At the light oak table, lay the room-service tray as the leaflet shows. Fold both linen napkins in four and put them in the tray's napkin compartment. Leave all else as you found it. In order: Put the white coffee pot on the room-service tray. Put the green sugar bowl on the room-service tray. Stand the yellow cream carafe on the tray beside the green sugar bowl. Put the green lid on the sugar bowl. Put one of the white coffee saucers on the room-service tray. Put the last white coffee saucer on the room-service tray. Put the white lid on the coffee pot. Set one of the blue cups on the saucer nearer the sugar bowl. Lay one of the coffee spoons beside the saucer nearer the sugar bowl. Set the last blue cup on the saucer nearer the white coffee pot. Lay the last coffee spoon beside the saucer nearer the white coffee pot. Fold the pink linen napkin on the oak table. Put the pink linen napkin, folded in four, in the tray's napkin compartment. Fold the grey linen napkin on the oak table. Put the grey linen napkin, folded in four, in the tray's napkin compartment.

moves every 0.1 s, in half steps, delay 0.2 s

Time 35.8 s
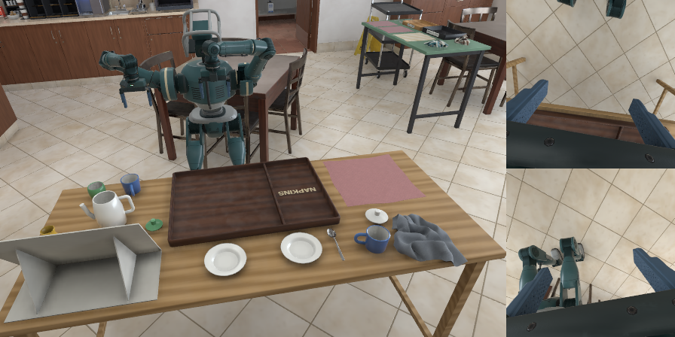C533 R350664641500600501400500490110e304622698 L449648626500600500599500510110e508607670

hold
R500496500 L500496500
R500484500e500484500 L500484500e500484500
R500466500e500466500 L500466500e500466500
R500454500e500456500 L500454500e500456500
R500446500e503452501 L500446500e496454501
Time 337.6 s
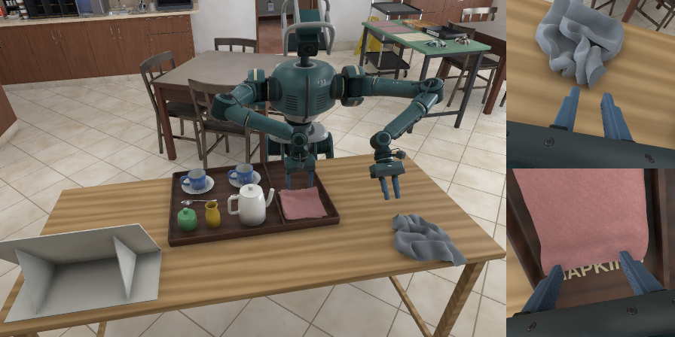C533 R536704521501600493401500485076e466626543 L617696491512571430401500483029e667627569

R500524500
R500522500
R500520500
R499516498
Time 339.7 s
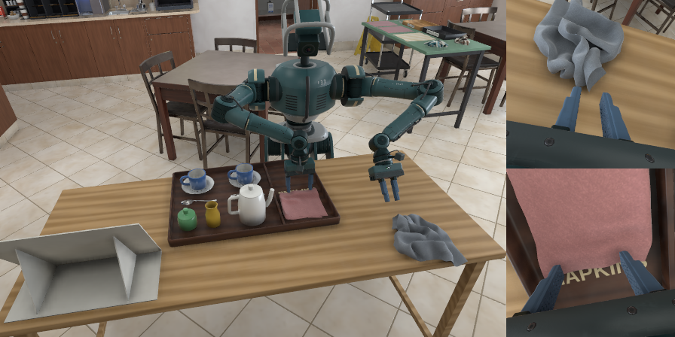C533 R535707521501600493401500485076e466627543 L617697489514568428402500481026e665628567

R500472500502500499500 L499508492497500499500
R502474499503504497500 L500508494496500500500
R503476501502508495500 L502508493496500501497
R504478500503510492500 L502506493498500501500
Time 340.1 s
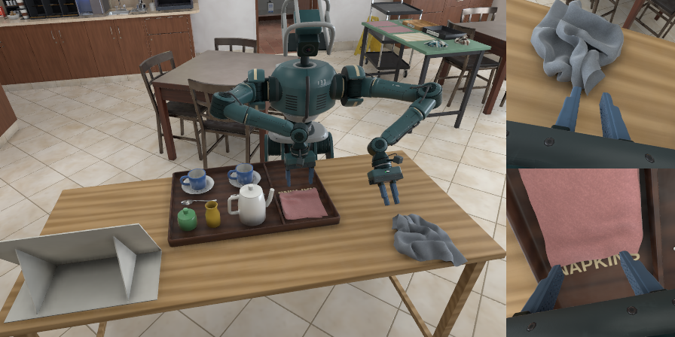C533 R536700521502600493401501485076e465624544 L616699487515566426402500480026e664630565

R507478502505514490500 L502506495
R506478500506518487500 L500506496497500499500
R509480501507520485497 L500506496
R511482500508522482500 L500506494
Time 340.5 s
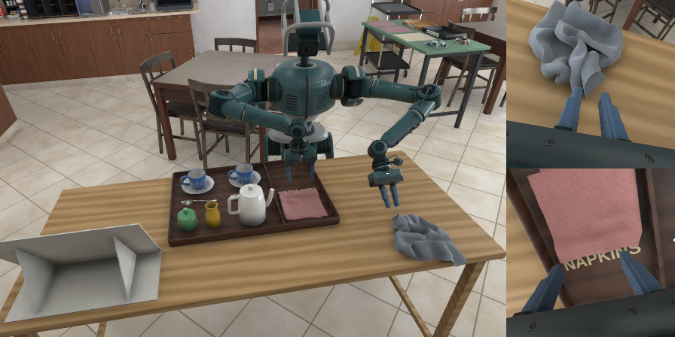C533 R537695521507600495400507493076e463623545 L617701485515564425402500480023e664632565

R511482500510524481500 L500506496
R511482500510524481500 L500506496497500499500
R511482502511526479500 L500506496
R513482501511528479500e476504511 L500506496e495498498
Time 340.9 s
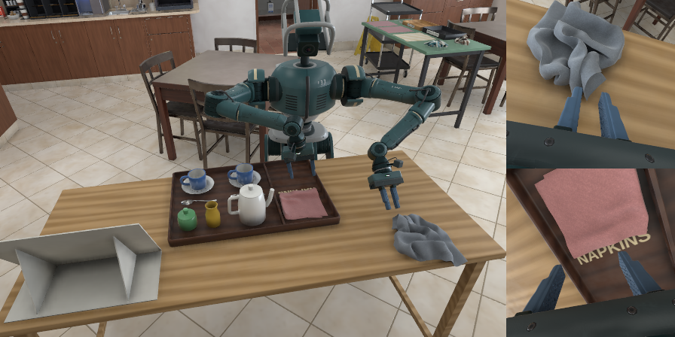C533 R539690521519598499402519510073e458624547 L617702484515563424402500480023e663633564

R513482499511528479500e479502512 L500504496e499496496
R513484499511528479500 L500504496498500501500e497502497
R513484499511528479497 L503506497
R513484499512526481500 L503506497
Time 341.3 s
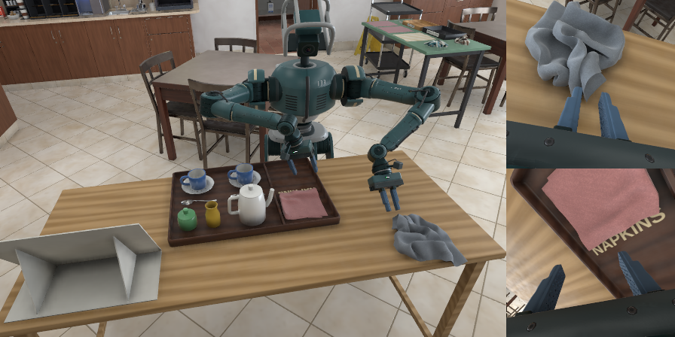C533 R542686521534594502411532532073e454625549 L617703483515562423402500480023e662633563

R513482499512524481500 L501504497
R513484499512522481500 L500506496
R512486498513522482500 L500504496
R510486498511520485500 L500504496
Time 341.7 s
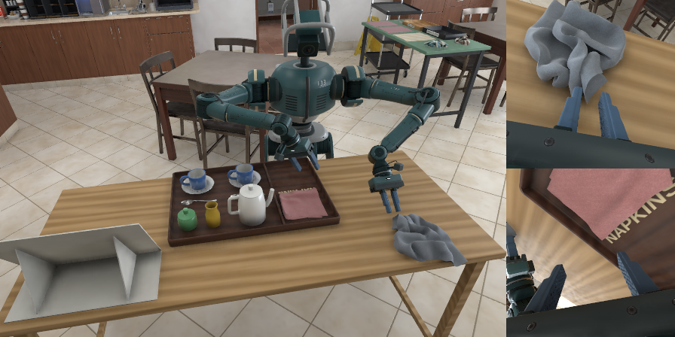C533 R544683521548588501425541552070e449628551 L617705482515562423402500480023e662634563

R511484500511516485500 L500504496
R511484500511516485500 L500504496
R510486498512516487497 L500504496
R510486498512514487500 L500506496
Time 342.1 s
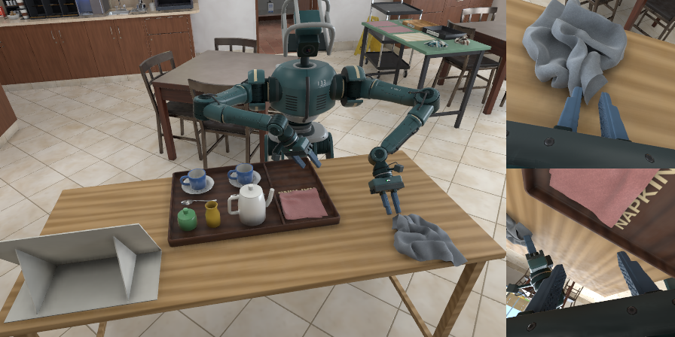C533 R547680521559581500439544566070e447630553 L617706481515562423402500480023e662634562

R510486498511514485500 L502506495
R510486498513516484500 L502504495
R510486498516516485500 L500504496
R511486496516516485500 L500504496
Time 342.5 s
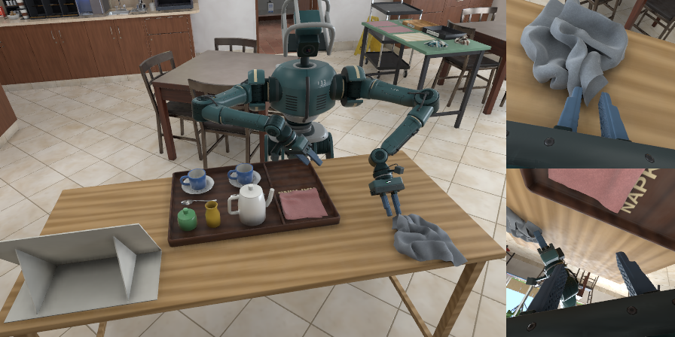C533 R549677520567574500452543576067e445632554 L618707480515562423402500480023e661635562

R511486496515514484497 L500504496
R511486496515514484497 L500504496
R511486496515516484500 L500504496
R512486498517516483500 L502504495
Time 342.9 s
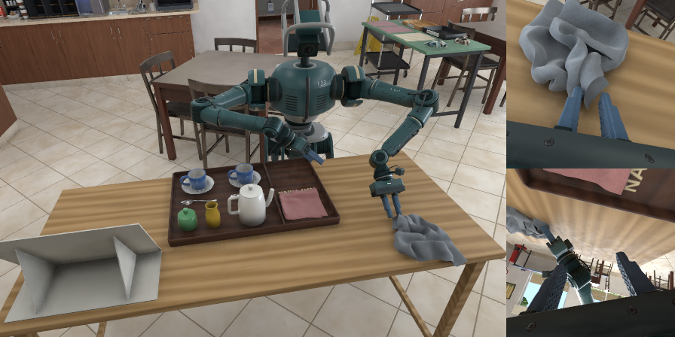C533 R552674520575566500466539586067e444634555 L618708479515562423402500480023e661636561

R512486498517514483500e495504504 L500504496
R511486496517514483500e493506505 L500502496
R511486494519514482500 L500502496
R511488496519514482497 L500504496
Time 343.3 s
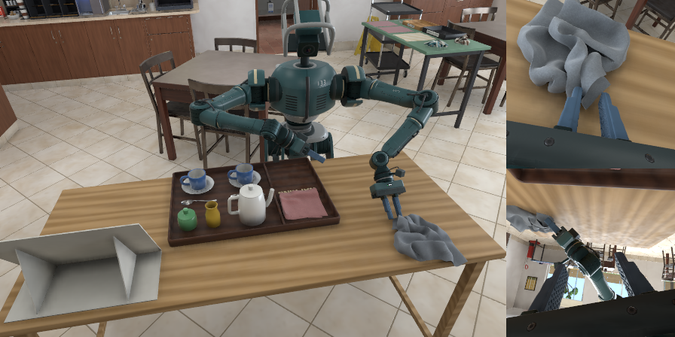C533 R554671519583556498481531593064e442636556 L618708478515562423402500480023e660636561

R511488494519514482500 L500504496
R511488496521514481500 L502504495
R511488494520514480500 L500504496
R511490494517512483500 L500502496
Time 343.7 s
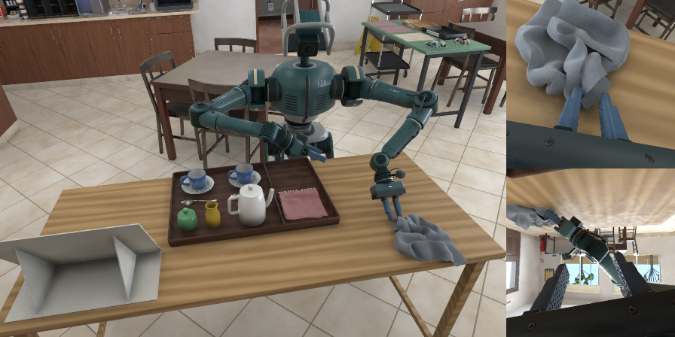C533 R557668518589545496495519598061e442639556 L618709477515562423402500480023e660637560

R509492496516510485500 L500502496
R507492497512508487500
R504494499509506490500
R502496499505504496500 L499500498
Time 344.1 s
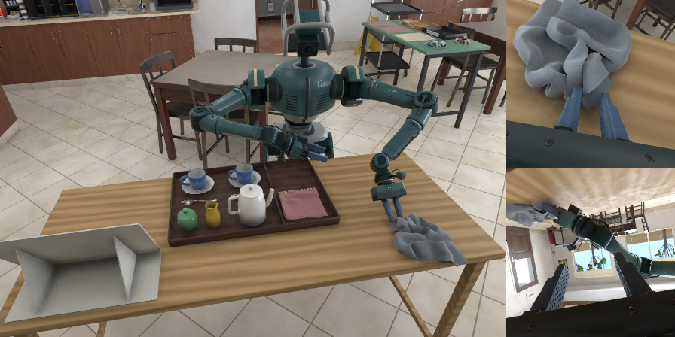C533 R559666517594534493506505600061e441643557 L618710476515562423402500480023e659637560

hold
R500502500500500500500
R500502500
L500500500500500500497
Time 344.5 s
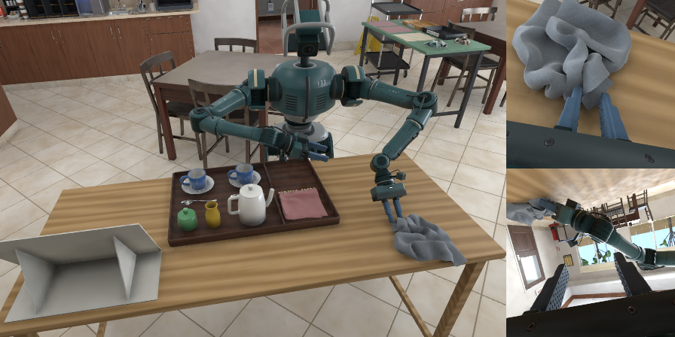C533 R560665517595531491509500600061e441644557 L618710476515562423402500480023e659637560

L503500501
L504500500500500500497
L504500500500500500497
L504500500499500498497
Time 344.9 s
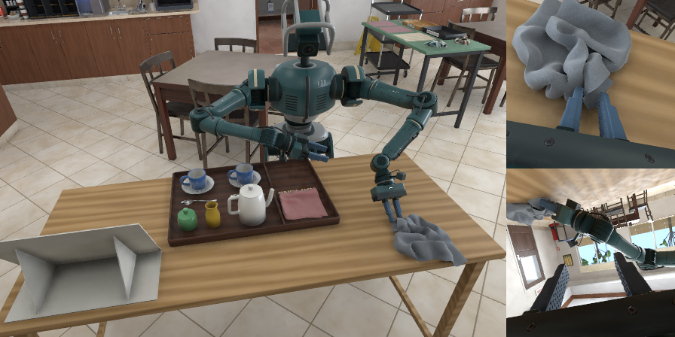C533 R560665517595530491509500600061e441645557 L619710476515562423402500480020e659637560

L504500500499500498497
L504500500500500500497
L504500500500500500497
L503500501500500500497
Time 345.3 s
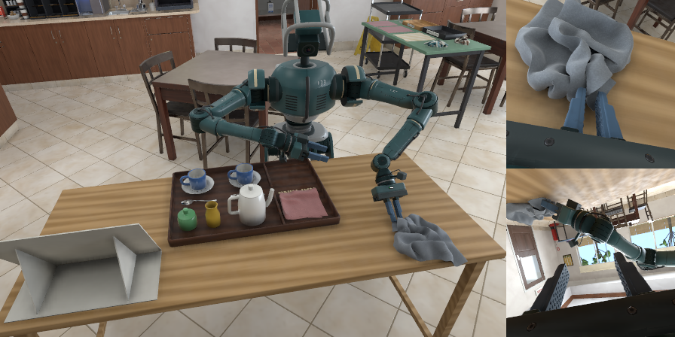C533 R560665517595531491509500600061e441645557 L620710476516562423402500480014e660637560

L503500501500500500497
hold
L500500500500500500497
hold
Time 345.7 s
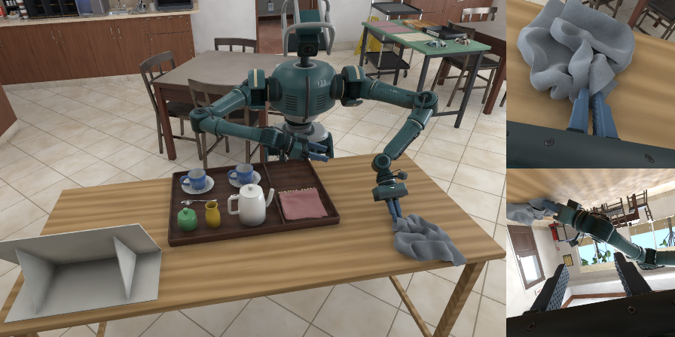C533 R560665517595531491509500600061e441645557 L620710476516562423402500480007e660637561

hold
hold
L499496503
L500490506501500502500
L499480509e507482508
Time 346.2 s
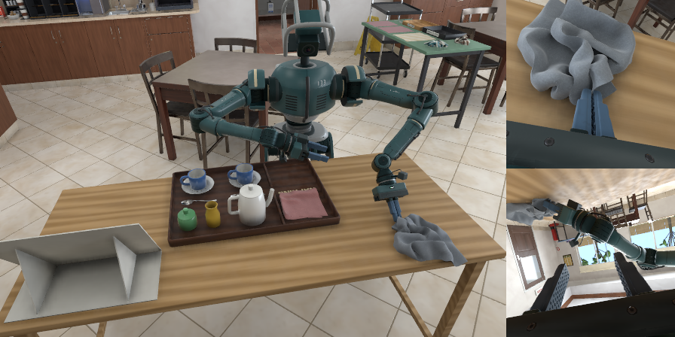C533 R560665517595531491509500600061e441645557 L620710476516562423402500480001e660637561

L498476511503502501500
L499470513504502500500
L499466515
L500462517503500501500
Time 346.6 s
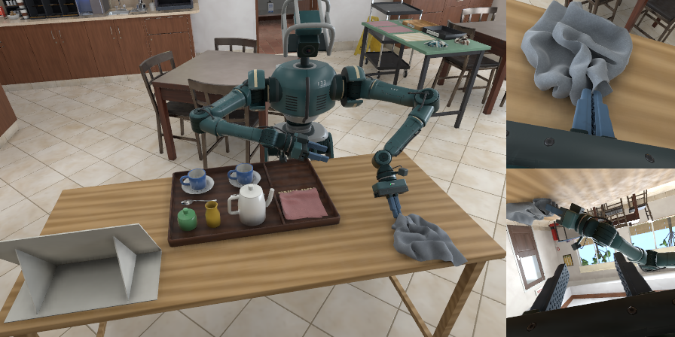C533 R560665517595531491509500600061e441645557 L620706478515562423402500481001e662634562

L499460520504500500500
L499454520504500500500e513470518
L500450522504500500500e508468516
L500444523
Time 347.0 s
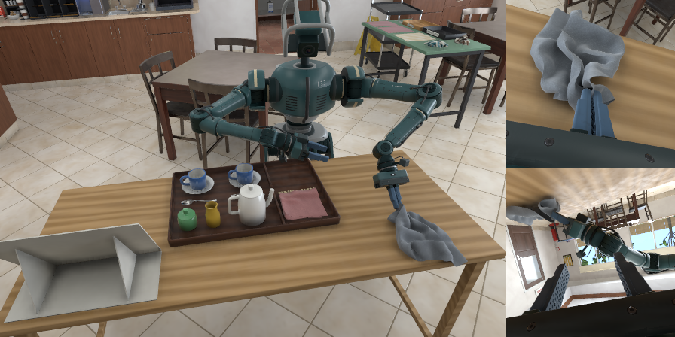C533 R560665517595531491509500600061e441645557 L620698482514565425402499481001e665630566

L501442525504500500500
L501436525504500500500
L499434526504500500500
L499432526504498500500e510468526
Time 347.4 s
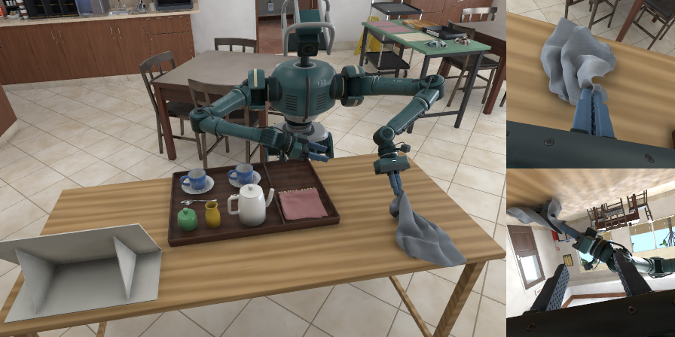C533 R560665517595531491509500600061e441645557 L620686487514567427402500481001e668624571

L501432525504498500500e511468528
L501434525504500500500e508474527
L500434523504500500500e507476525
L500434522504500500500
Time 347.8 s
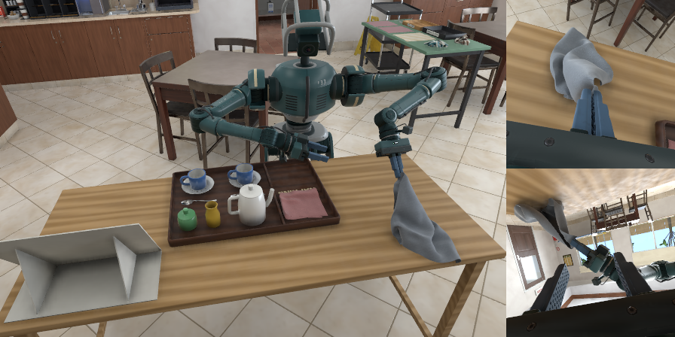C533 R560665517595530491509500600061e441645557 L620671493514569429402500481001e670618577

L500436522
L500436522503500501500
L501434519504500500500
L501434519
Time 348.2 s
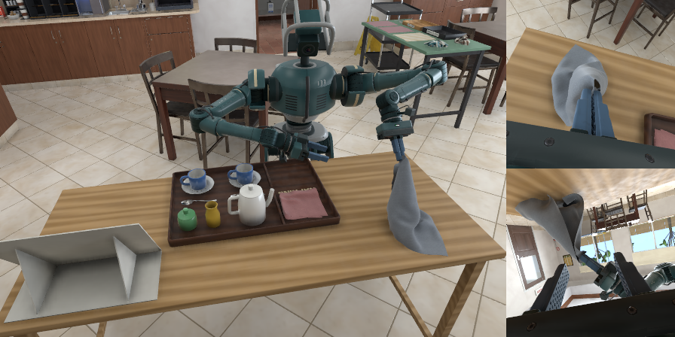C533 R560665517595530491509500600061e441645557 L620657498513571431402500481001e672613582

L499434520503500501500e497474516
L499434520503500501500
L501432519
L501432519504500499500
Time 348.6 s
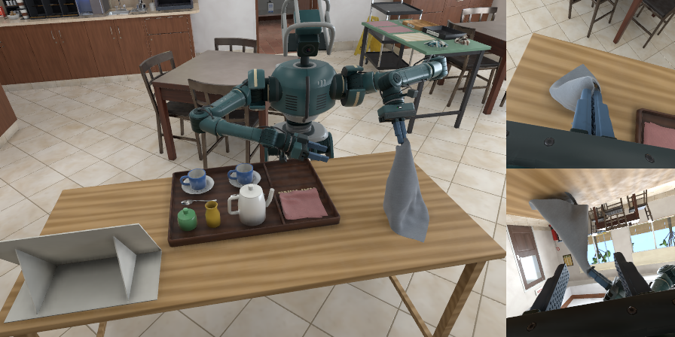C533 R560665517595531491509500600061e441644557 L620643503512573433402499481001e672609586

L499432520504498500500
L499432520
L500432517503500501500
L500430517e486470509
